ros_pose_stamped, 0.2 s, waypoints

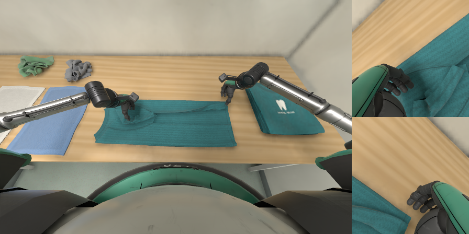R 487 -262 862, -21 0 -98, 98 -1 -21, 54, tips 15 12 124, 21 81 125, 4 81 126, -13 82 122, -28 84 109. L 394 225 865, -20 0 -98, -98 0 20, 54, tips 15 -12 124, 21 -81 125, 4 -82 126, -13 -82 122, -27 -84 110. Base. Head 0 57. Camera 92 0 1357, 49 0 -87, 0 -100 0
right_pose: {position: {x: 0.4870, y: -0.2621, z: 0.8625}, orientation: {x: -0.706, y: -0.701, z: 0.073, w: 0.074}}
right_gripper: {position: 0.0543}
right_thumb: {thumb_x: 0.0146, thumb_y: 0.0118, thumb_z: 0.1243}
right_index: {index_x: 0.0214, index_y: 0.0814, index_z: 0.1253}
right_middle: {middle_x: 0.0042, middle_y: 0.0809, middle_z: 0.1257}
right_ring: {ring_x: -0.0127, ring_y: 0.0817, ring_z: 0.1217}
right_little: {little_x: -0.0278, little_y: 0.0836, little_z: 0.1092}
left_pose: {position: {x: 0.3942, y: 0.2246, z: 0.8653}, orientation: {x: 0.704, y: -0.703, z: -0.070, w: 0.071}}
left_gripper: {position: 0.0543}
left_thumb: {thumb_x: 0.0148, thumb_y: -0.0121, thumb_z: 0.1245}
left_index: {index_x: 0.0211, index_y: -0.0811, index_z: 0.1254}
left_middle: {middle_x: 0.0037, middle_y: -0.0817, middle_z: 0.1257}
left_ring: {ring_x: -0.0129, ring_y: -0.0822, ring_z: 0.1218}
left_little: {little_x: -0.0275, little_y: -0.0838, little_z: 0.1095}
base: {forward: 0.0000, left: 0.0000, turn_left: 0.000}
head: {pan: 0.001, tilt: 1.000}

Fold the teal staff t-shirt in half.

right_pose: {position: {x: 0.4852, y: -0.2571, z: 0.8581}, orientation: {x: -0.706, y: -0.701, z: 0.070, w: 0.069}}
right_gripper: {position: 0.0537}
right_thumb: {thumb_x: 0.0149, thumb_y: 0.0120, thumb_z: 0.1251}
right_index: {index_x: 0.0214, index_y: 0.0809, index_z: 0.1258}
right_ring: {ring_x: -0.0124, ring_y: 0.0821, ring_z: 0.1221}
right_little: {little_x: -0.0275, little_y: 0.0836, little_z: 0.1097}
left_pose: {position: {x: 0.3954, y: 0.2226, z: 0.8600}, orientation: {x: 0.704, y: -0.704, z: -0.064, w: 0.066}}
left_gripper: {position: 0.0541}
left_thumb: {thumb_x: 0.0152, thumb_y: -0.0118, thumb_z: 0.1243}
left_index: {index_x: 0.0210, index_y: -0.0810, index_z: 0.1255}
left_middle: {middle_x: 0.0037, middle_y: -0.0817, middle_z: 0.1256}
left_little: {little_x: -0.0275, little_y: -0.0839, little_z: 0.1095}
base: {forward: -0.0001, left: 0.0000, turn_left: 0.000}
head: {pan: 0.001, tilt: 0.993}
